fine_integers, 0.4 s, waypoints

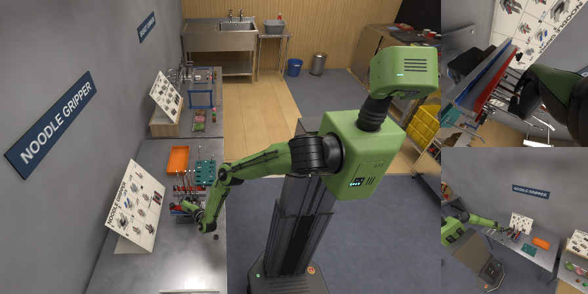R -229 -560 962, -98 15 -13, -15 -99 0, 3, tips 18 34 106, 18 60 108, 7 43 74, -10 40 66. Base. Camera 578 -459 1973, -76 5 -65, 9 100 -2
-22924,-56025,96209,-22855,1668,20014,307,1774,3378,10602,1816,6035,10776,655,4335,7415,-1007,4010,6617,0,0,0

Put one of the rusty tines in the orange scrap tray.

-22975,-56026,96185,-22849,1666,20042,0,1774,3778,10602,1939,5441,10798,644,4326,7351,-1006,4009,6627,1,0,1
